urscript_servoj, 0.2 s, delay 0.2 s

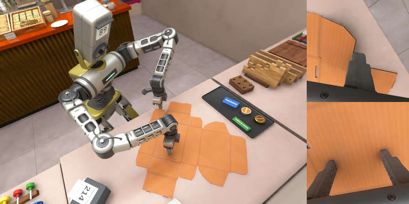R joints 78 23 -87 79 -101 86 -136, 505 -97 15, 1 0 -100, -19 98 0, 73. L joints 108 31 -120 122 -87 66 -83, 339 105 48, -1 1 -100, -19 98 1, 0. Torso joints 331. Base. Camera 717 -488 829, -41 56 -72, 87 48 -12
servoj([1.3600, 0.4085, -1.5199, 1.3705, -1.7566, 1.4960, -2.3693]) # right
rq_move(87) # right
servoj([1.8851, 0.5477, -2.0887, 2.1301, -1.5106, 1.1480, -1.4571]) # left
rq_move(255) # left
set_torso([0.331])
set_base([0.000, 0.000, 0.0000])

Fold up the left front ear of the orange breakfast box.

servoj([1.3475, 0.4028, -1.5281, 1.3610, -1.7596, 1.4859, -2.3690]) # right
rq_move(81) # right
servoj([1.9002, 0.4082, -2.0182, 2.0256, -1.4198, 1.1645, -1.4367]) # left
set_torso([0.330])
